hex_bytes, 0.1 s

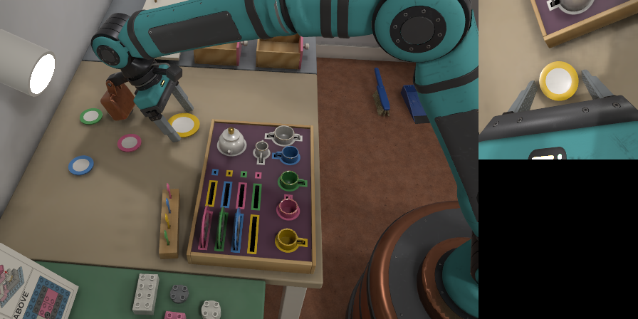R -133 713 710, 46 88 -10, -22 0 -97, 88. Camera 731, 0 77 64, 100 0 0

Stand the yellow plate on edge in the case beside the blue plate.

8008008008008008003AF
